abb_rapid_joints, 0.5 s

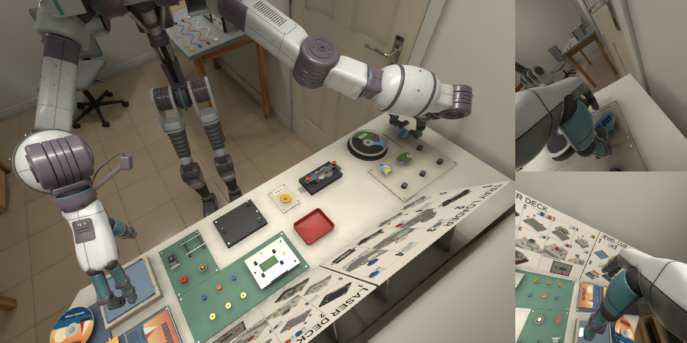R joints 59 20 -37 93 25 -93 35, 798 -92 292, 0 0 -100, 100 0 0, 119, tips 21 -14 152, 30 130 154, 6 130 155. L joints 72 29 102 39 -104 -101 134, 410 836 37, -2 0 -100, 91 41 -2, 27, tips 24 -25 133, 24 -92 135, 8 -54 93. Torso joints 568. Base. Camera 1064 196 849, -61 5 -79, 21 97 -11
T_ROB_R: MoveAbsJ [58.7,20.1,-36.7,92.6,24.9,-92.8,35.3], vmax, fine, tool0;
T_ROB_R: g_MoveTo 119.0;
T_ROB_R: Set_thumb [21.3,-13.5,151.9];
T_ROB_R: Set_index [29.9,129.6,153.6];
T_ROB_R: Set_middle [5.7,130.3,154.5];
T_ROB_L: MoveAbsJ [72.2,29.0,101.7,38.7,-103.6,-100.6,134.0], vmax, fine, tool0;
T_ROB_L: g_MoveTo 27.4;
T_ROB_L: Set_thumb [24.0,-25.1,132.8];
T_ROB_L: Set_index [24.5,-91.9,135.0];
T_ROB_L: Set_middle [8.4,-53.9,92.9];
Set_torso [568.3];
Set_base [0.0,0.0,0.0];

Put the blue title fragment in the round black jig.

T_ROB_L: MoveAbsJ [71.3,30.0,102.1,36.2,-102.8,-100.3,135.5], vmax, fine, tool0;
T_ROB_L: Set_thumb [24.0,-25.0,132.8];
T_ROB_L: Set_index [24.0,-91.4,134.9];
T_ROB_L: Set_middle [8.4,-53.9,92.5];
